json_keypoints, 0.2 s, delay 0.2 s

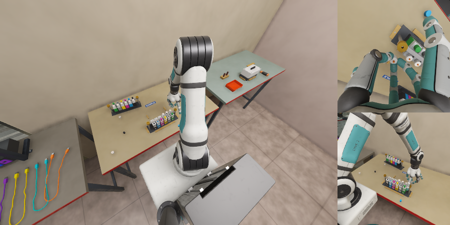R 485 -205 129, 0 -1 -100, 32 95 -1, 13, tips 0 -13 146, 90 -29 145, 9 12 146, -9 12 146, -94 -31 144. Base. Camera 3 147 861, 49 -31 -82, -53 -85 0
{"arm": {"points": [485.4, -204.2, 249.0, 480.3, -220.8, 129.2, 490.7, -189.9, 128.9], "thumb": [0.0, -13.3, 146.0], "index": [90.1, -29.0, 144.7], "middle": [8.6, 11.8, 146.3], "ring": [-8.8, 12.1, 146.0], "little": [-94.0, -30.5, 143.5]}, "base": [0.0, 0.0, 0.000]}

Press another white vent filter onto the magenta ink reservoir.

{"arm": {"points": [476.8, -105.0, 257.2, 473.4, -114.8, 137.3, 479.9, -95.5, 137.2], "thumb": [0.0, 2.6, 136.0], "index": [89.8, -28.8, 144.9], "middle": [-0.7, -0.5, 137.2], "ring": [-0.3, 0.0, 137.9], "little": [-93.9, -30.5, 143.6]}, "base": [0.0, 0.1, 0.000]}
